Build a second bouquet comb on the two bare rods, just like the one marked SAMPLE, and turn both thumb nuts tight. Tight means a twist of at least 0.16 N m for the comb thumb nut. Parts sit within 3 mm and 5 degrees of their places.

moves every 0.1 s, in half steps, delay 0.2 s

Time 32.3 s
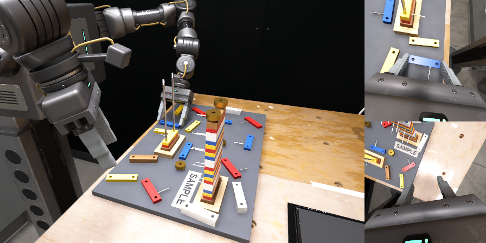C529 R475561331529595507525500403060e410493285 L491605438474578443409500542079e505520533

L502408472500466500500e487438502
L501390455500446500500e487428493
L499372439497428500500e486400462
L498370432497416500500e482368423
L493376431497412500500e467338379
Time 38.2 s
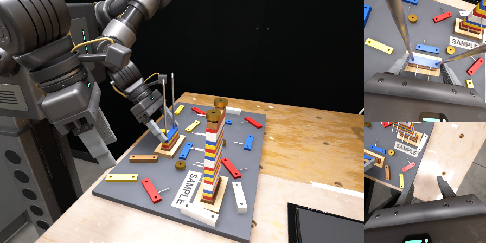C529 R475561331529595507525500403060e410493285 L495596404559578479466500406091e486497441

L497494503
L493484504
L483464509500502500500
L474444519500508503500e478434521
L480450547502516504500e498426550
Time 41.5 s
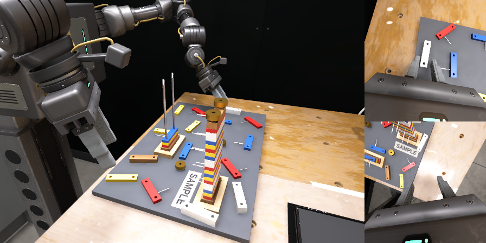C529 R475561331529595507525500403060e410493285 L546601468558578475460500408029e501517541

L500520500500500500480
Le500502500
hold
hold
L500498500
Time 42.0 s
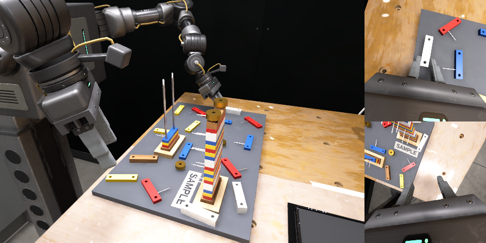C529 R475561331529595507525500403060e410493285 L546607468558578475460500408020e501520540

L500490500
L499478499
L493458496500504500500
L484442488500512500500
L461428469500530500500e481452518
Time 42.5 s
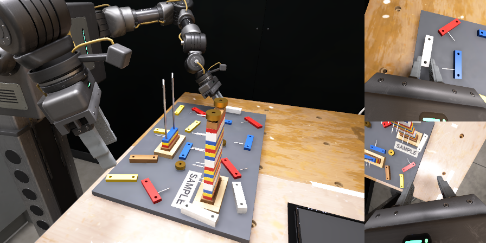C529 R475561331529595507525500403060e410493285 L546604468557578475460500408020e501518541

L435422450500552500500e475452524
L409416437501570501500
L394412432501580501500
L386410432503584503500
L386406432503586503500
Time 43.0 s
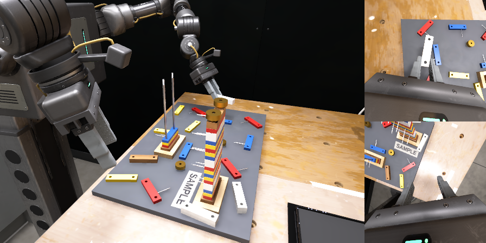C529 R475561331529595507525500403060e410493285 L530585457542578454426501433020e495507546

L390404430500584503500e483444492
L391402426500582503500
L398404422499576501500
L404406416499572501500
L419418411497562500500
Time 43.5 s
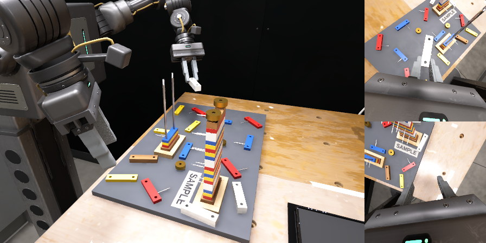C529 R475561331529595507525500403060e410493285 L506565442508579440401500487020e492494543

L434428409497552500500e517454417
L454446414496538502500e515464419
L472462425497526503500
L488480445497514503500
L497490468
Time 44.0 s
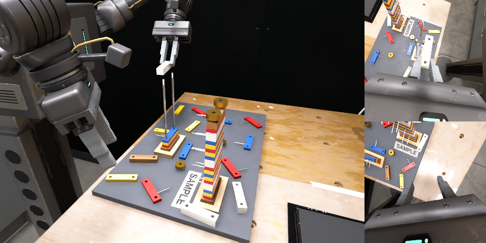C529 R475561331529595507525500403060e410493285 L490548422482578441404500530020e495484525

L502498486
L501498496499500499500
hold
hold
hold
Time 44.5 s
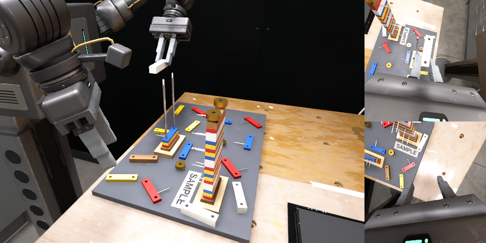C529 R475561331529595507525500403060e410493285 L490546416479578441406500534020e496484521

L500500500
hold
L500500500
hold
L503500497
L511502491
L516504485500502500500
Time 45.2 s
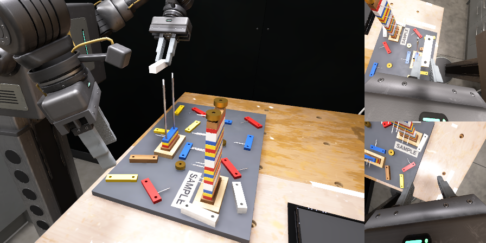C529 R475561331529595507525500403060e410493285 L490546416479578441406500534020e496484521

L521506481
L521506481
L523506481
L519506485500502500500
L512506490
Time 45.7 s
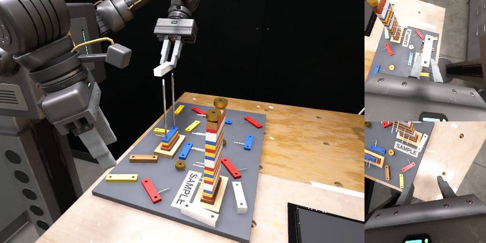C529 R475561331529595507525500403060e410493285 L495547411478578441406500535020e498485516

L505506494
L501506499
L500506500
L499510501
L500510500
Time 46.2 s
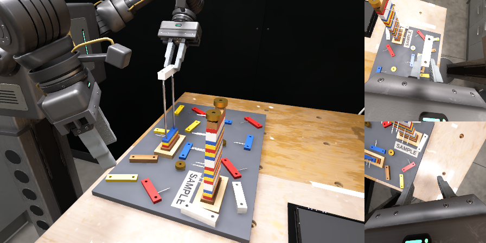C529 R475561331529595507525500403060e410493285 L496549410478578441406500535020e499486515

hold
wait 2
L499498501
hold
L500512500
L500536500
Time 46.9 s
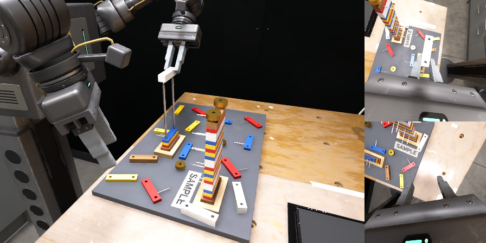C529 R475561331529595507525500403060e410493285 L496550410478578441406500535020e500486515

L500566500
L500590500e524546489
L500608500e526556486
L500612500
L500610500
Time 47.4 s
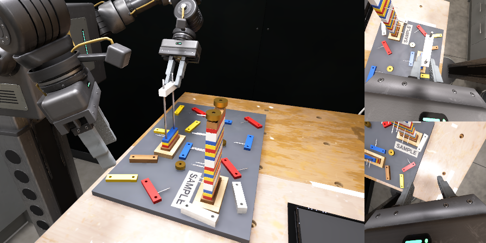C529 R475561331529595507525500403060e410493285 L496566410478578441407500535020e504495513

L500610500
L500598500
L500582500
L500552500
L500530500e504514496
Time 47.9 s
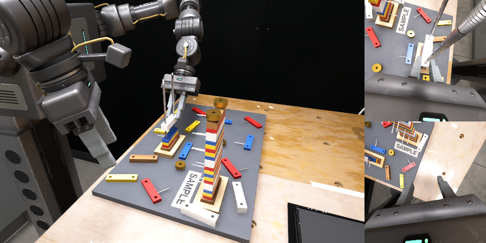C529 R475561331529595507525500403060e410493285 L496590410478578441406500535020e509511510

hold
hold
hold
L499500499500500500514
L499500499500500500510
hold
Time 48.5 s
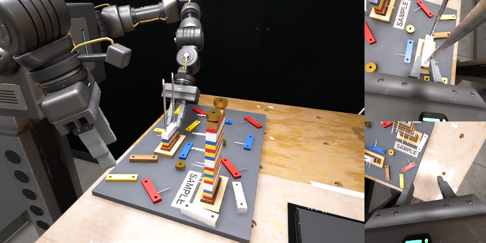C529 R475561331529595507525500403060e410493285 L496594410478578441406500535020e510513509

hold
L500500503
L503496511
L508490524
L516482545500498500500
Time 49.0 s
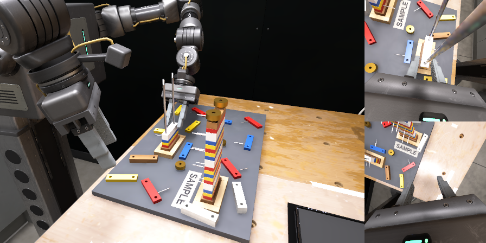C529 R475561331529595507525500403060e410493285 L496593411478578441406500535030e510513509

L525478567500492500500
L535488595500470500500
L540504619499446501500
L543520636497426500500e447520642
L546526641499418499500
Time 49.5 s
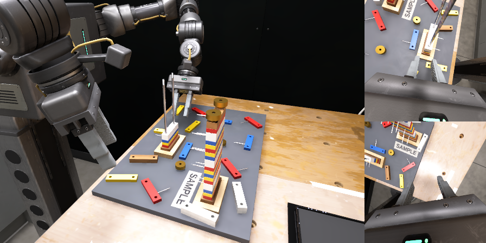C529 R475561331529595508525500403060e410493285 L503591428488578438402500519030e505512529

L545526640500418500500
L543526636501422501500
L537522619501434501500
L530518597503448500500e453514560
L521514569501466499500e465508541
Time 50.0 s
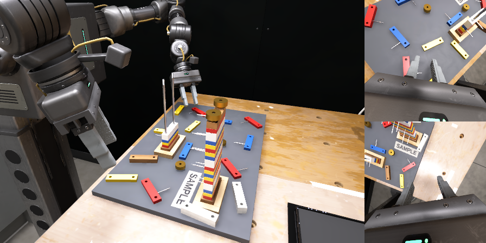C529 R475561331529595507525500403060e410493285 L513597460527577443410500457030e490518558

L513508542501480499500e478502523
L506504520
hold
hold
L500500500
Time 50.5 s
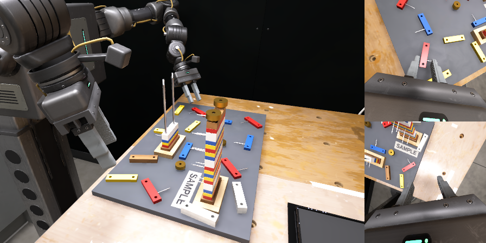C529 R475561331529595507525500403060e410493285 L516599470537578449418500442030e484520564

hold
hold
hold
L501500501
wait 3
L500510500
L501522501500498500500
L501534501
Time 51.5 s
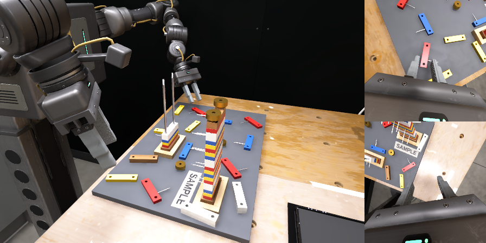C529 R475561331529595507525500403060e410493285 L516599470537578449418500442030e484520564

L500538503e503540503
L500532500e500536503
L499520501500500500480e500524503
L500508500
L500500500
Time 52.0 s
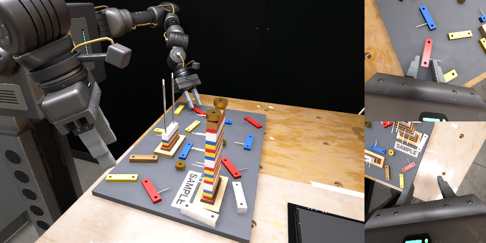C529 R475561331529595507525500403060e410494285 L516606471537578449419500441030e485527564

hold
L500498500
L500490500
L499478499
L497458494500504500500
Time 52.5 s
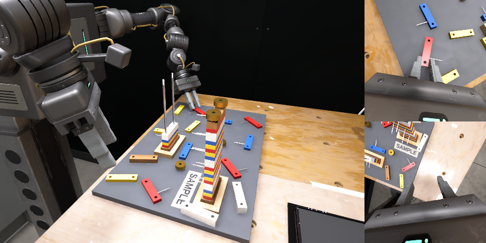C529 R475561331529595507525500403060e410493285 L516606471537578449419500442019e485527564

L491440483501514501500
L476426456503534503500
L458420428504554504500
L446416403506566503500e543424433
L438412393504570501500
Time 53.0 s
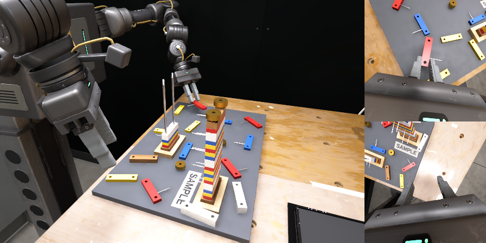C529 R475561331529595507525500403060e410493285 L512592464526579444409500458019e487517561

L435406388501568501500
L435404391499562501500
L441400393496554502500e528430411
L447398396494546500500
L457398402494538500500
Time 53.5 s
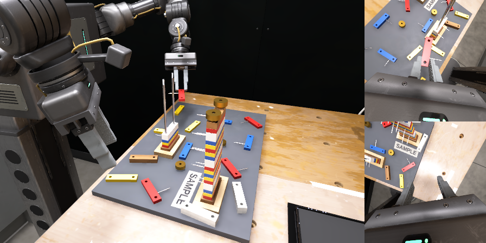C529 R475561331529595507525500403060e410493285 L498571438495580440400500509019e496500541

L463404411496532502500
L476420429497522500500
L485434445497514500500
L494454465497508500500
L499470480499504501500
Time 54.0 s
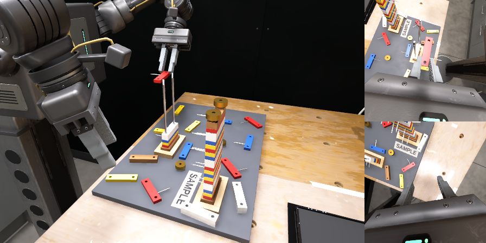C529 R475561331529595507525500403060e410493285 L490551420481578441405500531019e498487524

L503486491
L501494496
hold
hold
hold
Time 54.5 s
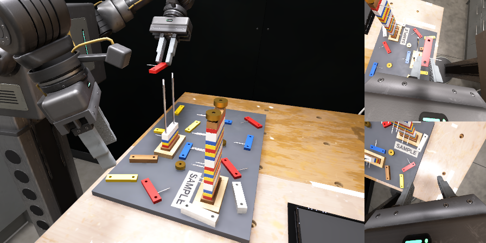C529 R475561331529595507525500403060e410493285 L490546416479578441406500534019e498486521

L507500496e498494493
L515502490
L521504484
L521506481
L523506481
L522506482
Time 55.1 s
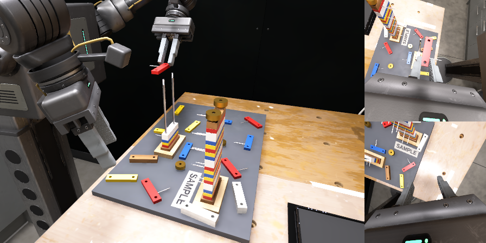C529 R475561331529595507525500403060e410493285 L492546414479578441406500534019e498486518

L515506487
L508506491
L503506497
L500506500
L499508501
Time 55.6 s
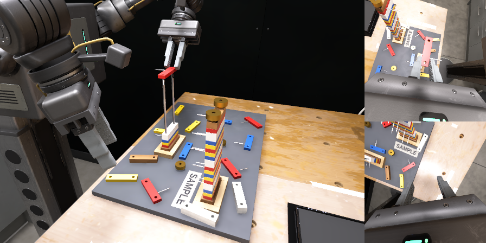C529 R475561331529595507525500403060e410493285 L496548410479578441406500534019e500487515

L500510500
L500508500
hold
hold
hold
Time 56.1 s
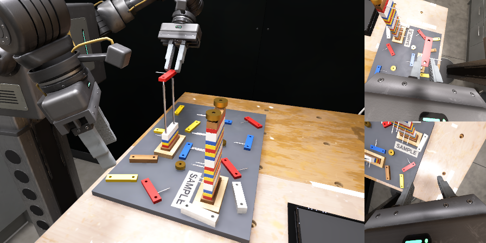C529 R475561331529595507525500403060e410493285 L496550411479578441406500534019e500488515

L500520500
L500546500
L500576500
L500590500
L500598500e524554489
L500600500e522554488
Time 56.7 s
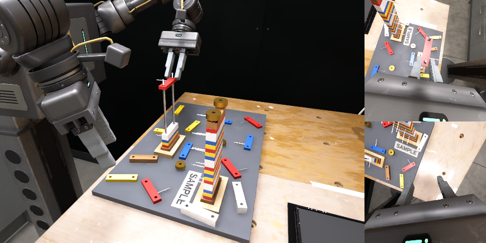C529 R475561331529595507525500403060e410493285 L496559410479578441406500534019e504495514

L500602500
L500596500
L501582501
L501560501
L500536500
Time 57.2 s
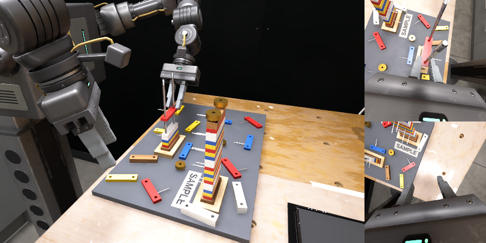C529 R475561331529595507525500403060e410493285 L496583411479578441406500534019e509508511

L499518499
L500506500
L500502500
hold
hold
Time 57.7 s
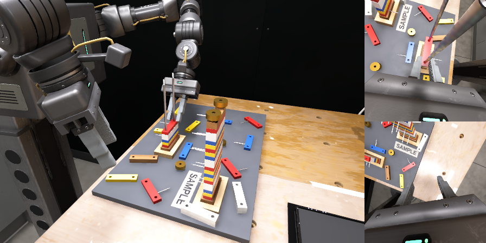C529 R475561331529595507525500403060e410493285 L496589411479578441406500534019e509512511

hold
L500500500500500500514
L500500500500500500510
hold
hold
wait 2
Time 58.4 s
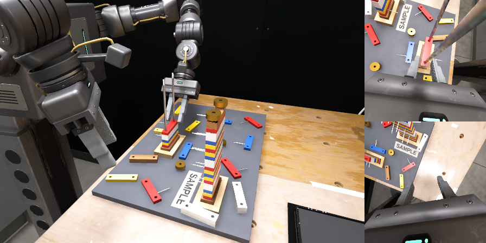C529 R475561331529595507525500403060e410493285 L496589411479578441406500534029e509512511

L502496507
L505492515
L514486538
L526484563500504500500
L546502586500510500500e483496571
L564532598500520500500e485508563
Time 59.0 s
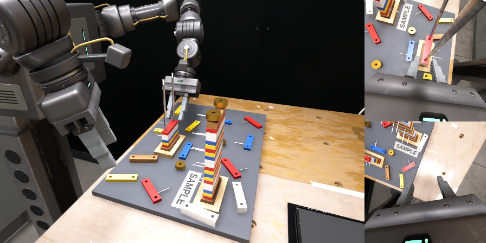C529 R475561331529595508525500403060e410493285 L499587417478578441406500534029e508511517

L571554596500524500500
L567556587500524500500
L552544567500518500500
L534528548500512500500
L518514528
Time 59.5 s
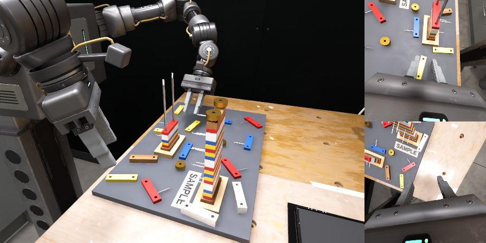C529 R475561331529595507525500403060e410493285 L513596436470578445412500548029e506515527

L508506512501504499500
hold
hold
hold
L500510500
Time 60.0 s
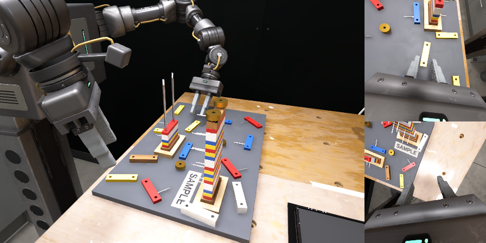C529 R475561331529595507525500403060e410493285 L516599441467578446415500552029e506515528

L500522500
L500536500501502501500
L500540500
L500532500500502500500
L499520499499500499480
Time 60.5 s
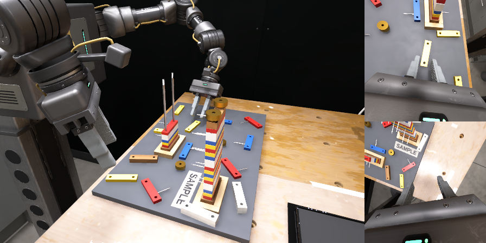C529 R475561331529595507525500403060e410493285 L516603441467578447415500553029e507518526

hold
L500502500500500500500
hold
L500498500
L500490500
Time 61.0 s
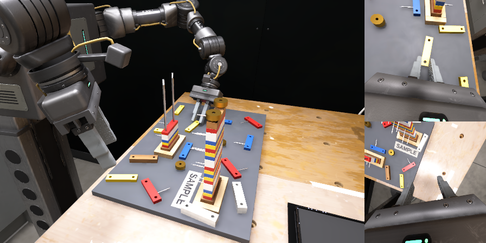C529 R475561331529595507525500403060e410493285 L516607441467578447415500553020e507520525

L497478500
L494458497
L486438492499498501500
L465420479497496503500
L444406467494496503500e484448518
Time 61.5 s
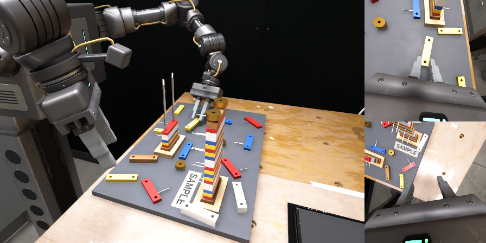C529 R475561331529595507525500403060e410493285 L515600440467578447415500553019e506516527

L428394454494500503500e485442508
L423384448494500503500
L427376443497496503500
L439374443500490500500
L451378444503482500500
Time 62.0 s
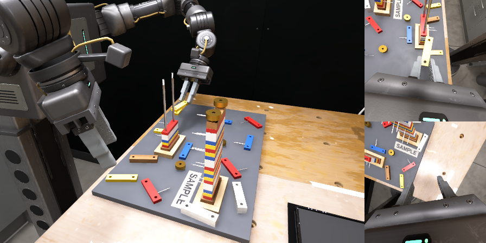C529 R475561331529595507525500403060e410493285 L501578431467575443414500551019e503503529

L463388446504478498500
L473406453504478498500e479432472
L479424461504482498500e481440471
L486450474503488500500e487460479
L494470483500494500500e492480488
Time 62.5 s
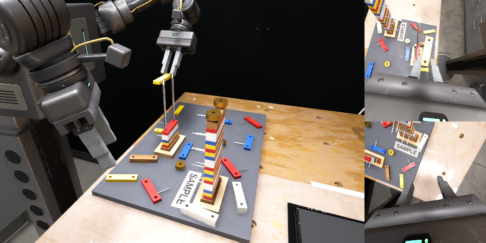C529 R475561331529595507525500403060e410493285 L491552419476577441407500538019e498487523

L498486493
L500494497
hold
hold
hold
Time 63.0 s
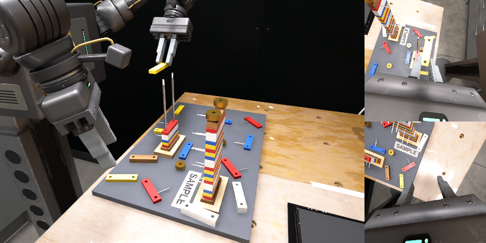C529 R475561331529595507525500403060e410493285 L490546416478578441406500534019e497484521

L507500496
L512502490
L519504485
L522506482
L525506482500498500500
L521506484
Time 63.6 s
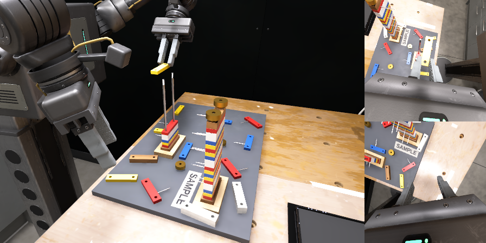C529 R475561331529595507525500403060e410493285 L493547413478578441406500534019e498485518

L517506488
L508506494
L504506498
L500506500
L500508500
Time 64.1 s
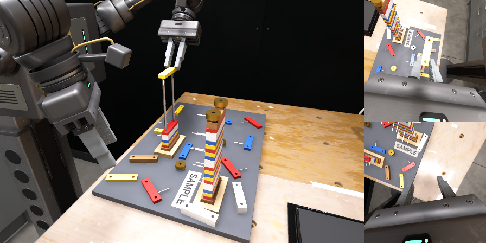C529 R475561331529595507525500403060e410493285 L496548411479578441406500533019e499486516

L500510500
hold
hold
hold
L500520500
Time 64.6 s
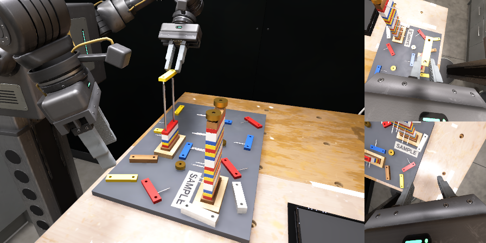C529 R475561331529595507525500403060e410493285 L497550411479578441406500534019e500487515

L500544500
L500572500
L499588501e521544489
L498608496
L503596497
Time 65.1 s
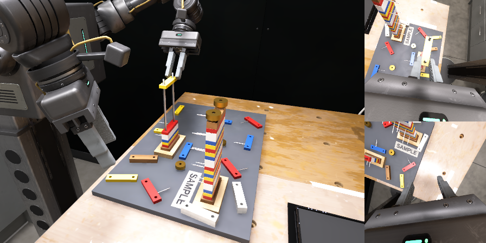C529 R474561332529595507525500403060e410493285 L496561411479578441406500534019e503493514

L500592500
L499588501
L499576501
L500558500
L500534500
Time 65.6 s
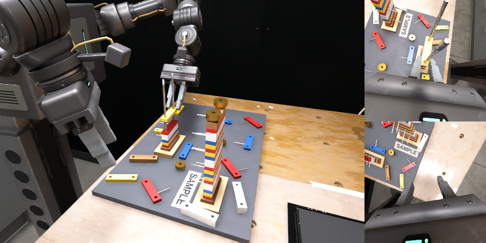C529 R475561331529595507525500403060e410493285 L496582411479578441406500534019e508507512

L500516500
hold
L500502500
hold
hold
